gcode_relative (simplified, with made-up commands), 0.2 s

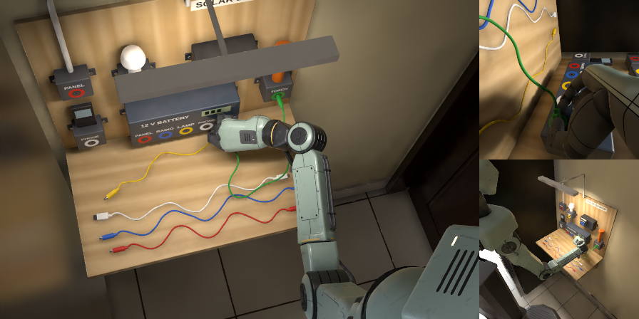R 681 -221 1001, 70 -27 -66, 39 92 4, 5, tips 23 38 128, 25 70 131, 8 54 76, -14 51 68. Base. Camera 134 317 2405, 29 -32 -90, -64 -76 7

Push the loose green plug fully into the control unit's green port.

G91 G1 X0.0 Y0.0 Z0.0 A0.0 B0.0 C0.0 S6.7
M100 (thumb) 0.0 -1.2 -0.1
M100 (index) 0.7 0.9 0.3
